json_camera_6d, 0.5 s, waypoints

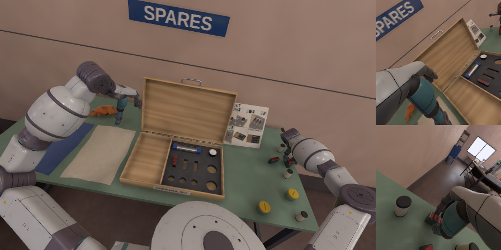R 681 235 1199, -14 72 68, 98 18 1, 23, tips 21 36 153, 30 78 155, 6 80 154. L -274 -57 824, -13 73 68, -44 57 -70, 119, tips 21 14 152, 30 -130 154, 6 -130 154. Base. Camera 928, 13 -73 -67
{"right": {"position": [0.681, 0.235, 1.199], "rotation": [0.115, -0.668, 0.735, 0.984, 0.179, 0.009], "gripper": 0.023, "thumb": [0.021, 0.036, 0.153], "index": [0.030, 0.078, 0.155], "middle": [0.006, 0.080, 0.154]}, "left": {"position": [-0.274, -0.057, 0.824], "rotation": [0.890, 0.385, -0.244, -0.437, 0.570, -0.695], "gripper": 0.119, "thumb": [0.021, 0.014, 0.152], "index": [0.030, -0.130, 0.154], "middle": [0.006, -0.130, 0.154]}, "base": [0.000, 0.000, 0.000]}

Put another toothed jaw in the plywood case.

{"right": {"position": [0.681, 0.235, 1.199], "rotation": [0.115, -0.664, 0.739, 0.985, 0.175, 0.005], "gripper": 0.002, "thumb": [0.022, 0.045, 0.151], "index": [0.030, 0.067, 0.153], "middle": [0.006, 0.074, 0.154]}, "left": {"position": [-0.274, -0.057, 0.824], "rotation": [0.893, 0.382, -0.239, -0.431, 0.569, -0.700], "gripper": 0.119, "thumb": [0.022, 0.014, 0.152], "index": [0.030, -0.130, 0.154], "middle": [0.006, -0.130, 0.154]}, "base": [0.000, 0.001, 0.001]}
